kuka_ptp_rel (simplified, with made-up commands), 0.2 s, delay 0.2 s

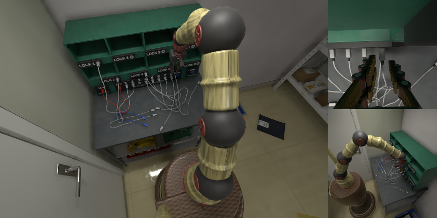R joints 8 32 7 91 3 38 -10, 723 -82 981, 20 0 -98, 1 -100 0, 25. Torso joints 221. Base. Camera 46 173 1696, 48 -13 -87, -26 -97 0

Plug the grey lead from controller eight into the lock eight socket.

PTP_REL {A1 2.60, A2 -2.00, A3 1.04, A4 2.67, A5 -1.95, A6 -1.61, A7 7.63}
